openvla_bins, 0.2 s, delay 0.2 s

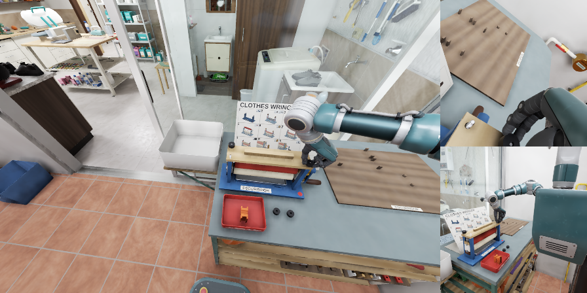R 316 54 536, -1 68 73, 98 14 -12, 18, tips 14 29 125, 24 61 125, 6 63 125, -10 43 56, -22 42 51. Base. Camera 623, 0 -69 -72

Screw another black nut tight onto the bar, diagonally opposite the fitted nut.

128 128 128 128 144 144 7 128 128 128 128 128 128 128 128 128 128 128 128 128 128 128 128 128 128
